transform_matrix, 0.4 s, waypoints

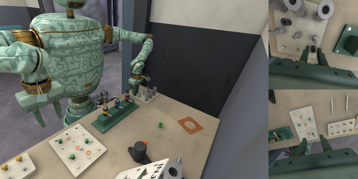R 428 -320 207, 0 0 -100, 1 -100 0, 45. L 371 233 31, -1 0 -100, 0 -100 0, 27. Base. Camera 843 -406 543, -52 68 -52, 77 63 6
right matrix: 1.000 0.006 -0.002 0.428 0.006 -1.000 0.000 -0.320 -0.002 0.000 -1.000 0.207; gripper: 0.045
left matrix: 1.000 0.000 -0.005 0.371 0.000 -1.000 0.004 0.233 -0.005 -0.004 -1.000 0.031; gripper: 0.027
base: 0.000 0.000 0.000

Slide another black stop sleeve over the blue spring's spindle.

right matrix: 1.000 0.006 -0.003 0.428 0.006 -1.000 -0.001 -0.320 -0.003 0.001 -1.000 0.207
left matrix: 1.000 -0.001 -0.003 0.370 -0.001 -1.000 0.004 0.233 -0.003 -0.004 -1.000 0.026
